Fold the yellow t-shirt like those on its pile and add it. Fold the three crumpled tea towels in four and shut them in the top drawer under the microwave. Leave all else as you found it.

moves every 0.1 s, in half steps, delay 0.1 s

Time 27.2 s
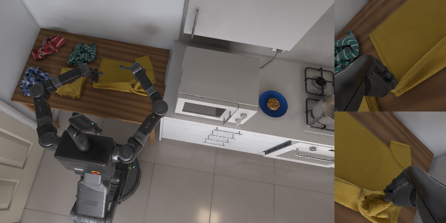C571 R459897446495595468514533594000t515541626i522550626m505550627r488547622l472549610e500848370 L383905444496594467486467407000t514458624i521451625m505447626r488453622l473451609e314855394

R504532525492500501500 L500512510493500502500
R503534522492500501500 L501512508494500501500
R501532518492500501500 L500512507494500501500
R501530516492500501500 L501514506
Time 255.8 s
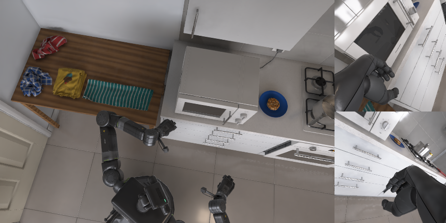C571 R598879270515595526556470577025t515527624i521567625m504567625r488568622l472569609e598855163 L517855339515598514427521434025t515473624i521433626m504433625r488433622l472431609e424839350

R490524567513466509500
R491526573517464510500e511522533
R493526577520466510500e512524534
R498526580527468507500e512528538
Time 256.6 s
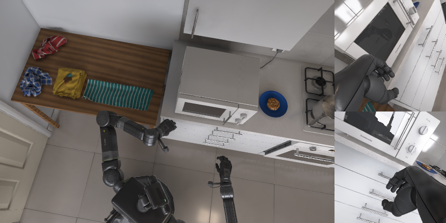C571 R595891301487584552523451584025t515527624i521567625m504567625r488568622l472569609e603867178 L517855339515598514427521434025t515473624i521433626m504433625r488433622l472431609e424839350

R524532562540492492500
R529536556539498491500
R531534545538504488500e494542542
R534536535535510486500e492542539
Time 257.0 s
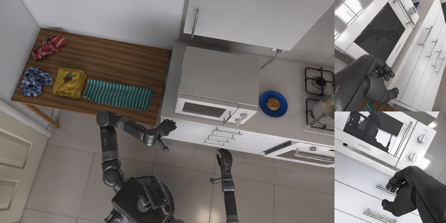C571 R600897316486568572514429569025t515527624i521567625m504567625r488568622l472569609e604874187 L517855339515598514427521434025t515473624i521433626m504433625r488433622l472431609e424839350

R534534528532514484500e491538536
R532534521527514483500e492534534
R528528513523514485500e492528529
R522524507519514487500e492524524
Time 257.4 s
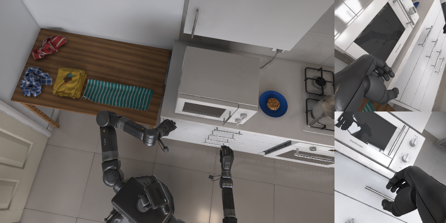C571 R608904322499550586510414550025t515527624i521567625m504567625r488568622l472569609e602881194 L516855339515598514427521434025t515473624i521433626m504433625r488433622l472431609e424839350

R519518504517512487500e492518521
R514514501513510489500e494514518
R509508501508508493500
R503506500
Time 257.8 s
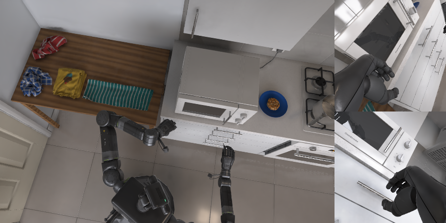C571 R613908324510539592506408538025t515527624i521567625m504567625r488568622l472569609e601885199 L516855339515598514427521434025t515473624i521433626m504433625r488433622l472431609e424839350

R500498500501502498500
hold
R498496499
hold
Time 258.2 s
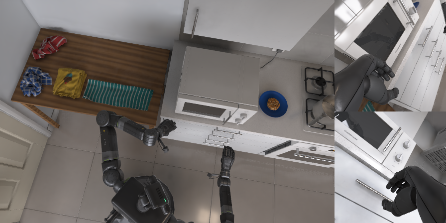C571 R614909324513537592505407537025t515527624i521567625m504567625r488568622l472569609e600886199 L516855339515598514427521434025t515473624i521433626m504433625r488433622l472431609e424839350

R499500504t500495500i500505500m500505500r500505500l500505500
R503502517506500499500t500494500i500506500m500506500r500506500l500506500
R506504532511500498500
R511506543514500498500
R511508550514500498500l500501500
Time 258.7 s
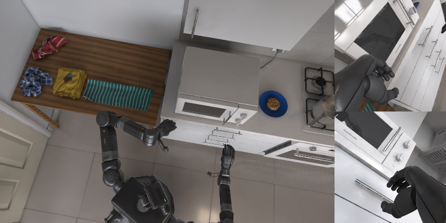C571 R614910327513534593505406534035t515521624i521572625m504572625r488573622l472574609e599888204 L516855339515598514427521434025t515473624i521433626m504433625r488433622l472431609e424839350

R509508556517500497500
R509506559517500497500
R508504560511500498500
R506502559
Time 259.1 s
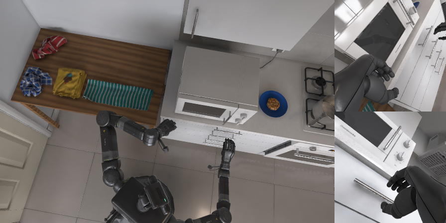C571 R617912339513523596503403523037t515521624i521573625m504573625r488574622l472575609e595892219 L516855339515598514427521434025t515473624i521433626m504433625r488433622l472431609e424839350

R506500556
R506500549
R507498542
R504498532
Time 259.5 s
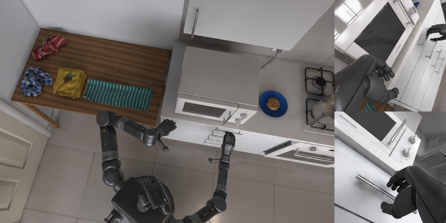C571 R618912351513521597503402521037t515521624i521573625m504573625r488574622l472575609e588893235 L516855339515598514427521434025t515473624i521433626m504433625r488433622l472431609e424839350

hold
hold
hold
R500496497
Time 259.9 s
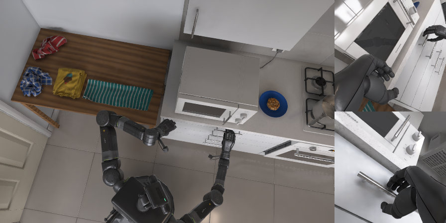C571 R619913355513521597503402521037t515521624i521573625m504573625r488574622l472575609e585892242 L516855340515598514427521434025t515473624i521433626m504433625r488433622l472431609e424839350

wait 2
R500496497
hold
R500496497
hold
Rt500501500i500499500m500498500r500497499l500498500
Rt500505500i500496500m500495500r500494500l500495500
Rl500495500
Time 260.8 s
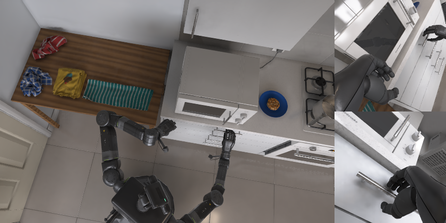C571 R619912355513521597503402521035t515521624i521572625m504572625r488572622l472574609e585892242 L516855339515598514427521434025t515473624i521433626m504433625r488433622l472431609e424839350

Rt500504500i500496500m500495500r500495500l500495500
Rt500504500i500496500m500495500r500494500l500495500
Ri500496500m500495500r500494500l500495500
Rt500504500i500496500m500495500r500495500l500495500
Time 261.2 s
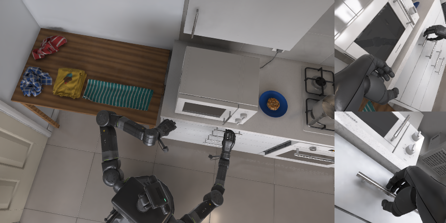C571 R619912355513521597503402521024t515527624i521567625m504565625r488565622l472568609e585892242 L516855339515598514427521434025t515473624i521433626m504433625r488433622l472431609e424839350

Rt500504500i500496500m500495500r500494500l500495500
Rt500504500i500496500m500495500r500494500l500495500
Rt500504500i500496500m500495500r500494500l500495500
Rt500504500i500496500m500495500r500499499l500495500
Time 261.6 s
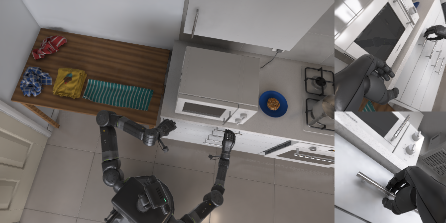C571 R619912355513521597503402521014t515531624i521562625m504559625r488558622l472561609e585892242 L516855339515598514427521434025t515473624i521433626m504433625r488433622l472431609e424839350

Rt500504500i500496500m500495500l500495500
Rt499504500i500496500m500495500r500500499l500495500
Rt499504500i500496500m500499499l500495500
Rt500505500i500495500l500501500
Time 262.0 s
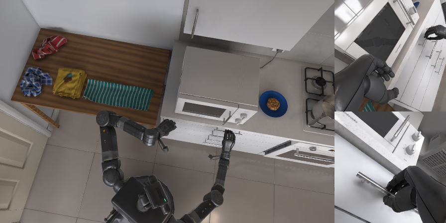C571 R619912355513521597503402521004t515536624i521557625m504554626r488558622l472556609e585892242 L516855339515598514427521434025t515473624i521433626m504433625r488433622l472431609e424839350

R500498497t501500500i500495500
Rt500504498i500498499m500498499l501498500
Rt502518493i500491496m500493498r500498499l500498499
Rt503531485i499484492m500490495r500496499l500497499
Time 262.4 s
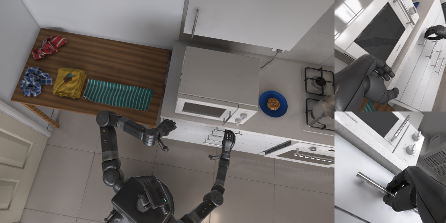C571 R619912355513521597503402521002t515537624i521555626m504555625r488558622l472556610e585892242 L516855340515598514427521434025t515473624i521433626m504433625r488433622l472431609e424839350

Rt505535482i499481491m500489495r501495498l500497499
hold
Rt505532483r501495498l501496499
hold
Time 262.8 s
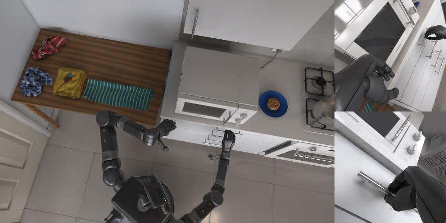C571 R619912356514522597502402522000t514540623i517554624m503552625r488556621l471556609e585892242 L516855340515598514427521434025t515473624i521433626m504433625r488433622l472431609e424839350

Rr500496499
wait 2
R501496488
R500496483
R498496476t505532483r501495498
R498496469
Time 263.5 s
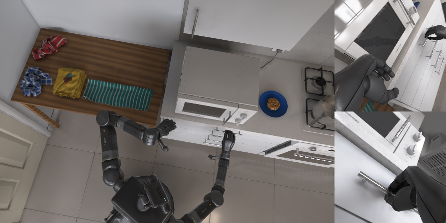C571 R619912355514522597502402522000t514540623i517554624m503552625r487556622l471556609e585892241 L516856340515598514427521434025t515473624i521433626m504433625r488433622l472431609e424839350

R497496463503500502500t506533482l502497499e522500464
R495496456
R495496452
R496494455
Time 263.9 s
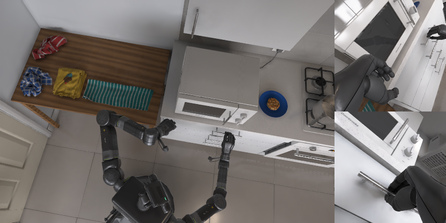C571 R618912351514521597502402521000t514540623i517554625m503552625r488556622l471556609e589892235 L516855340515598514428521434025t515473624i521433626m504433625r488433622l472431609e424839350

R498494462
R499496467
R498494469
R498494466
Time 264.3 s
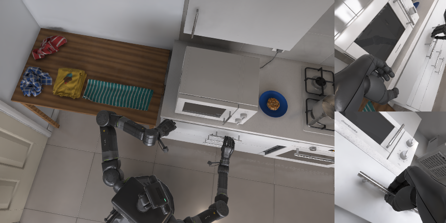C571 R617912344514521597502402521000t514541623i517553624m503552625r488556621l471556609e592893227 L516855339515598514427521434025t515473624i521433626m504433625r488433622l472431609e424839350

R498494466
R498494466
R498494469
R498494472
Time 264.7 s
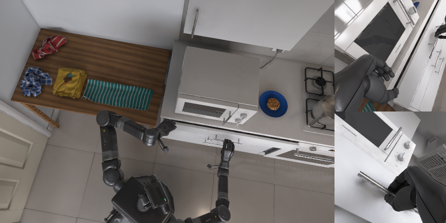C571 R616912338514521597502402521000t514540623i517553624m503551625r488556621l471556609e594893220 L516855339515598514427521434025t515473624i521433626m504433625r488433622l472431609e424839350

R499494474
R499494477
R500494483
hold
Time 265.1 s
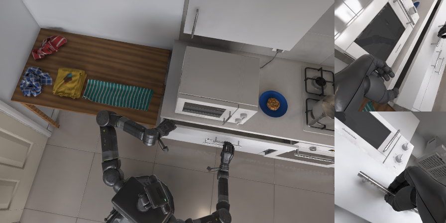C571 R615912334514521597502402521000t514540623i517553624m503551625r488556621l471556609e595893215 L516855340515598514427521434025t515473624i521433626m504433625r488433622l472431609e424839350

hold
hold
R501494486
R499494477t505533482i503483492m502493496r500496499l501498500
R498494469
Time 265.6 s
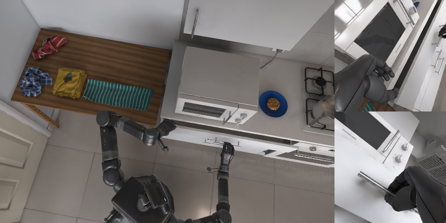C571 R615913333514521597502402521000t514540623i517554624m503552625r488556621l471556609e595893214 L516855340515598514427521434025t515473624i521433626m504433625r488433622l472431609e424839350

R497494463
R497494460r501495498l501496499
R497494456
R495494452e508486461
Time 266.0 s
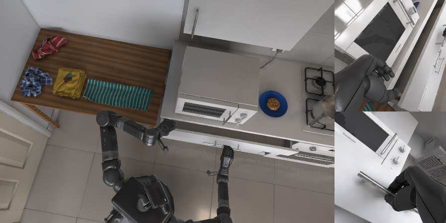C571 R614913327514521597502402521000t514540623i517553624m504552625r488556622l471556610e596893208 L516855339515598514427521434025t515473624i521433626m504433625r488433622l472431609e424839350

R495494449
R493494448
R495494446
R494494444
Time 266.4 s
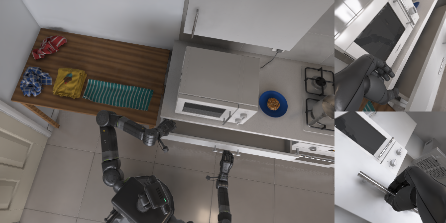C571 R613913318514521597502402521000t514540623i517553624m504552625r488556622l471556610e598891200 L516855339515598514427521434025t515473624i521433626m504433625r488433622l472431609e424839350

R494494444
R492494442
R492494442
R492494442
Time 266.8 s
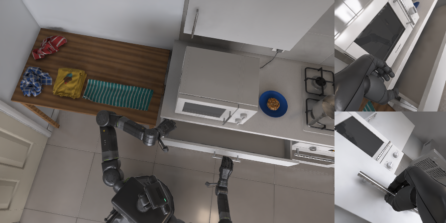C571 R611913308514521597502402521000t514540623i517553624m504552625r488555622l471556610e598889191 L516855339515598514427521434025t515473624i521433626m504433625r488433622l472431609e424839350

R494494444
R494494444
R493494445
R495494446
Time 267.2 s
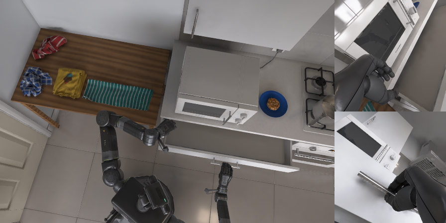C571 R610913297514521597502402521000t514540623i517553624m504552625r488555622l471556610e598885182 L516855339515598514427521434025t515473624i521433626m504433625r488433622l472431609e424839350

R495494449m500494496l502496499
R494494454e503476472
R495494456
R495494459
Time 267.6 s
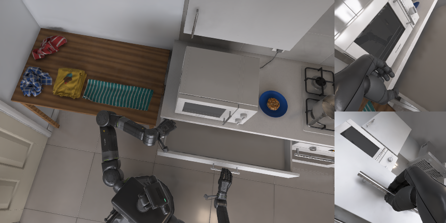C571 R608913288514521597502402521000t514541623i517553624m504552625r488555622l471556610e598882176 L516855339515598514427521434025t515473624i521433626m504433625r488433622l472431609e424839350

R496494462
R496494468
R497494473
R500494483
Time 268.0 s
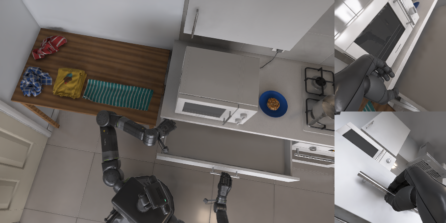C571 R607913282514521597502402521000t514540623i517553624m504552624r488555622l471556610e597879172 L516855339515598514427521434025t515473624i521433626m504433625r488433622l472431609e424839350

R500494490
hold
hold
R501494488t504528486i503487494m501496498r500496498
R499494482t504524489i503489496m501498499
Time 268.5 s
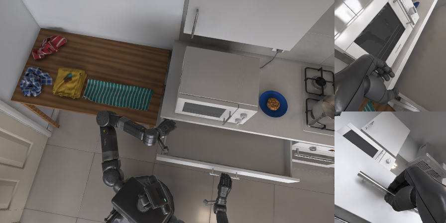C571 R607913281514521597502402521000t514540623i517553624m504552624r488555622l471556610e597878171 L516855339515598514427521434025t515473624i521433626m504433625r488433622l472431609e424839350

R497494473t503521491i502491496m500498499r500497499
R496494472t502519492i500492497m500498499l501497499
R495494469t501517493i500492497m500498499
R494494471t501516494i500493498m500499500
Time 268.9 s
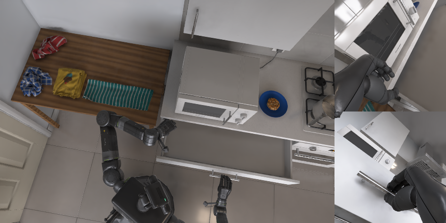C571 R607913277514521597502402521000t515540623i520554625m504553625r487556622l472556610e597876168 L517855339515598514427521434025t515473624i521433626m504433625r488433622l472431609e424839350

R495494469t501515494
R495494469i500494497m500499499
R494494468t501514495
R494494468i500494498
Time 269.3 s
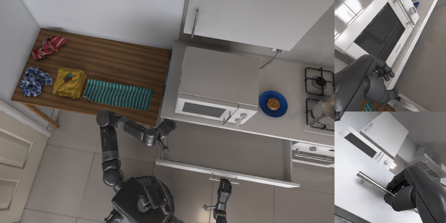C571 R606912272514521597502402521000t515539624i521554625m504553626r487556622l472556609e596874166 L517855339515598514427521434025t515473624i521433626m504433625r488433622l472431609e424839350

R494494468
R494494468
R494494468l501498499
R494496468t501514495
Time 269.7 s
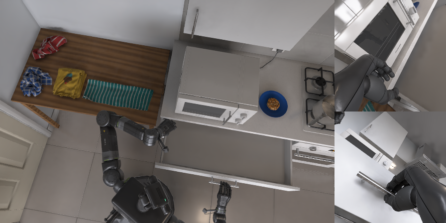C571 R605912267514521597503402521000t515539624i521554625m504553625r487556622l472556609e596871163 L517855339515598514427521434025t515473624i521433626m504433625r488433622l472431609e424839350

R495496469m500499500
R494494471l500499500
R494494471
R496496472
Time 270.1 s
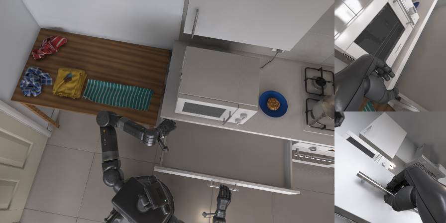C571 R604912261514521597503402521000t515539624i521554625m504553626r487556622l473556609e595868160 L516855339515598514427521434025t515473624i521433626m504433625r488433622l472431609e424839350

R494494474
R495494476
hold
hold
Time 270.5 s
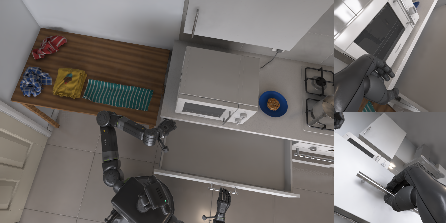C571 R604912257514521597503402521000t515539624i521554625m504553626r487556622l472556609e594866159 L517855339515598514427521434025t515473624i521433626m504433625r488433622l472431609e424839350

R498494496
hold
Rt501511496i499495498l501498499
R498494493t500504499i500498499m500499500r500499500l500499500
R498496489t500499500i500501500m500501500r500501500l500501500
R496496485t500499500i500501500m500502500r500502500l500502500
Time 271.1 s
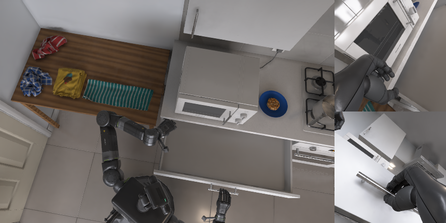C571 R604912256514521597503402521001t515538624i521555625m504553626r487556622l472556609e594866159 L517855339515598514427521434025t515473624i521433626m504433625r488433622l472431609e424839350

R496496482t500499500i500502500m500502500l500503500
R495496479t500499500i500502500m500502500r500502499l500503500
R497496478t500496499i500505499m500506499r500505499l500507500
R497498478t500489499i500510499m501508497r500512500l500508500
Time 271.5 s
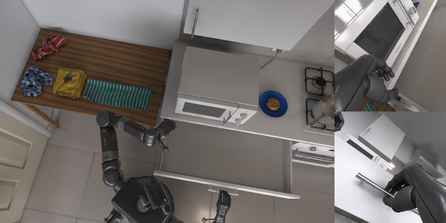C571 R603912253514521597503402520009t515535625i521559626m504559627r487560622l473560609e594865158 L517855339515598514427521434025t515473624i521433626m504433625r488433622l472431609e424839350

R495498479t500482499i500517499m501515498r501510499l500513500
R496498482t500486500i500514500m500515499r500510500l500511500
R496496482t500493500i500507500m500509500r500507500l500510500
R496498485t500499501
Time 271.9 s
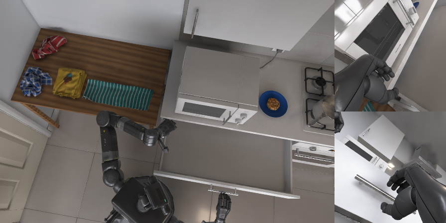C571 R603912248514521597503402520041t515519624i521575625m504574625r488572622l473574609e593863156 L517855339515598514427521434025t515473624i521433626m504433625r488433622l472431609e424839350

R497498488m500500501
R498496489
R499492492501500498500
R498474493504500498500
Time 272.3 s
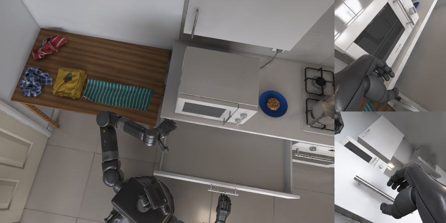C571 R603912246514521597503402520042t515519625i521575625m504576626r487575622l473578609e593861156 L517855339515598514427521434025t515473624i521433626m504433625r488433622l472431609e424839350

R498454496506500499500
R500434497507500500500
R498420499508500499500
R499414504
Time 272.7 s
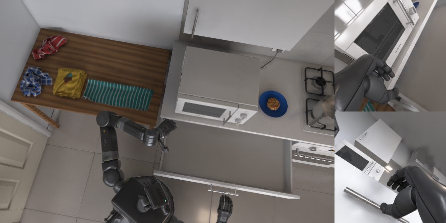C571 R603902245514517598503401516041t515519625i521575625m504575626r487575622l473578609e592856154 L517855339515598514427521434025t515473624i521433626m504433625r488433622l472431609e424839350

R499414514506500499500
R502410534506498499500
R505410554506500499500
R507410565
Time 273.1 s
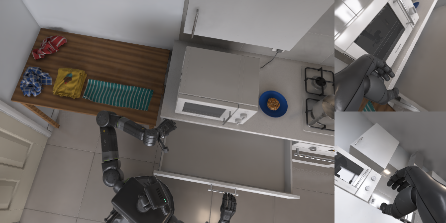C571 R603884250513513598502401513041t515519625i521575625m504575626r487576622l473578609e590846151 L516855339515598514427521434025t515473624i521433626m504433625r488433622l472431609e424839350

R506416569503500500500
R507424565
R506436559500500500500
R505444554497500500500
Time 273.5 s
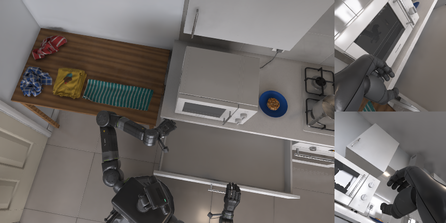C571 R605868263513511598502401511041t515519625i521575625m504575626r487576622l473578609e590845150 L517855339515598514427521434025t515473624i521433626m504433625r488433622l472431609e424839350

R504450552494500501500
R505456548
R505462544496502499500
R504468538496502499500
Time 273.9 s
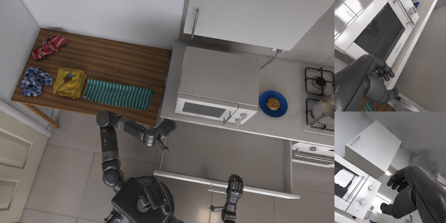C571 R607858274513514598502401514041t515519625i521575625m504575626r487576622l473578609e591848152 L517855339515598514427521434025t515473624i521433626m504433625r488433622l472431609e424839350

R502474534497500500500
R502480528497500500500
R501484523
R499490512
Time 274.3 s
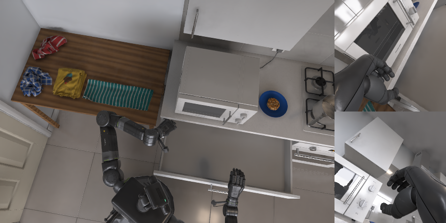C571 R608854281513517598502401517041t515519625i521575625m504575626r487576622l473578609e594852155 L517855339515598514427521434025t515473624i521433626m504433625r488433622l472431609e424839350

R498494503
R498496499500500500500
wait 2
R494498501500498500500
R490500507498496503500
